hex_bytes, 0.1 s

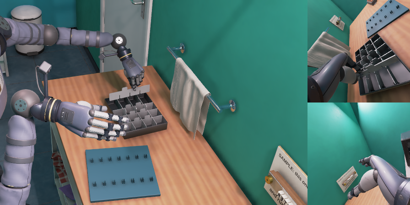R -48 691 858, 85 33 41, 51 -29 -81, 96, tips 15 -12 123, 21 106 124, 4 106 125, -13 107 122, -28 104 102. L 3 1116 1598, 21 98 2, -54 9 84, 0, tips 15 -38 124, 17 -50 125, 7 -45 63, -10 -43 56, -22 -42 51. Base. Camera 1227, 5 60 80, 100 -8 0

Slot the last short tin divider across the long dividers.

80080080080080080000080080080080080080080080080080080080080080080080F8058407F18067FDFFF800800800800800800800800800800800800800800800800800800
